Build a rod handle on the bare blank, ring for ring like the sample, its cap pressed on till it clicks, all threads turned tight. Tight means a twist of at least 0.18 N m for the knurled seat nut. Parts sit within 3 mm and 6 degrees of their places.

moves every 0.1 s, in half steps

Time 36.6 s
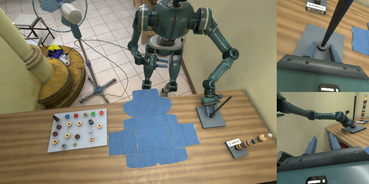C557 R559702443598500482482500402042e492727522 L632733354516564425402500479044e672685451

L480454544492502500500
L468434536488504498497
L458416512484506497500
L453404490486506498500
L450402478496506499500
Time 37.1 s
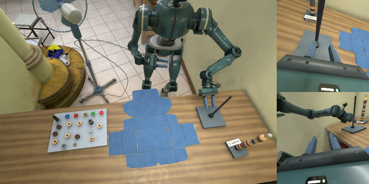C557 R559702443598500482482500402042e492727522 L623715360514555418401500483041e674682451

L451406474506506500500e471462453
L451410470512506502500
L455416471514504502500
L456422472512504502500
L465434477508502500500
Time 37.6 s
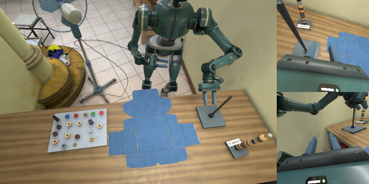C557 R559702443598500482482500402042e492727522 L610692353510563423401500488041e665672439

L476454482
L487472490
hold
hold
hold
B501499499
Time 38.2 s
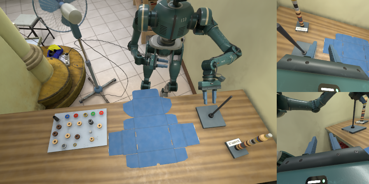C557 R559702443598500482482500402042e492727522 L607685350510564424401500488041e660668435

B503497493
B506493481
B511488467
B515482454
B519477444
